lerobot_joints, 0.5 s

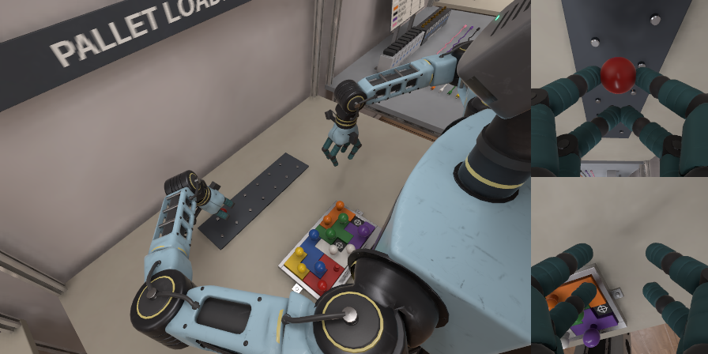R joints 78 72 -91 127 -100 83 -14, 375 -258 1009, 0 0 -100, -35 -94 0, 40, tips 19 -28 131, 19 28 131, -19 28 131, -19 -28 131. L joints 69 34 -84 74 -86 62 39, 555 100 952, 4 -42 -91, 100 8 1, 22, tips 18 18 131, 19 -20 131, -19 -4 130, -19 7 130. Torso joints 812. Base. Camera 92 326 1651, 49 -43 -76, -73 -68 -8
{"right_j1.pos": 78.2, "right_j2.pos": 72.1, "right_j3.pos": -91.1, "right_j4.pos": 126.9, "right_j5.pos": -100.5, "right_j6.pos": 82.5, "right_j7.pos": -13.8, "right_grip.pos": 35, "right_thumb_x.pos": 18.7, "right_thumb_y.pos": -27.9, "right_thumb_z.pos": 131.0, "right_index_x.pos": 18.6, "right_index_y.pos": 28.0, "right_index_z.pos": 131.0, "right_middle_x.pos": -18.6, "right_middle_y.pos": 28.2, "right_middle_z.pos": 130.9, "right_ring_x.pos": -18.6, "right_ring_y.pos": -28.1, "right_ring_z.pos": 131.2, "left_j1.pos": 68.7, "left_j2.pos": 33.6, "left_j3.pos": -83.7, "left_j4.pos": 73.6, "left_j5.pos": -86.5, "left_j6.pos": 62.4, "left_j7.pos": 38.7, "left_grip.pos": 19, "left_thumb_x.pos": 18.1, "left_thumb_y.pos": 17.8, "left_thumb_z.pos": 130.5, "left_index_x.pos": 18.6, "left_index_y.pos": -20.1, "left_index_z.pos": 131.2, "left_middle_x.pos": -18.6, "left_middle_y.pos": -4.4, "left_middle_z.pos": 130.0, "left_ring_x.pos": -18.6, "left_ring_y.pos": 6.7, "left_ring_z.pos": 130.2, "t1.pos": 812.0, "forward.pos": 0.0, "left.pos": 0.0, "turn_left.pos": 0.0}

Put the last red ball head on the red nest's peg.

{"right_j1.pos": 78.0, "right_j2.pos": 72.1, "right_j3.pos": -91.3, "right_j4.pos": 126.7, "right_j5.pos": -100.7, "right_j6.pos": 82.3, "right_j7.pos": -13.8, "right_grip.pos": 36, "right_thumb_x.pos": 18.7, "right_thumb_y.pos": -27.7, "right_thumb_z.pos": 131.0, "right_index_x.pos": 18.6, "right_index_y.pos": 27.7, "right_index_z.pos": 130.9, "right_middle_x.pos": -18.6, "right_middle_y.pos": 28.4, "right_middle_z.pos": 130.9, "right_ring_x.pos": -18.6, "right_ring_y.pos": -28.2, "right_ring_z.pos": 131.2, "left_j1.pos": 68.1, "left_j2.pos": 39.4, "left_j3.pos": -88.5, "left_j4.pos": 99.6, "left_j5.pos": -85.4, "left_j6.pos": 70.9, "left_j7.pos": 20.5, "left_grip.pos": 6, "left_thumb_x.pos": 18.1, "left_thumb_y.pos": 8.1, "left_thumb_z.pos": 127.1, "left_index_x.pos": 18.6, "left_index_y.pos": -4.2, "left_index_z.pos": 125.3, "left_middle_x.pos": -18.6, "left_middle_y.pos": 7.9, "left_middle_z.pos": 123.2, "left_ring_x.pos": -18.6, "left_ring_y.pos": -6.3, "left_ring_z.pos": 123.8, "t1.pos": 813.3, "forward.pos": 0.2, "left.pos": 0.3, "turn_left.pos": 0.0}
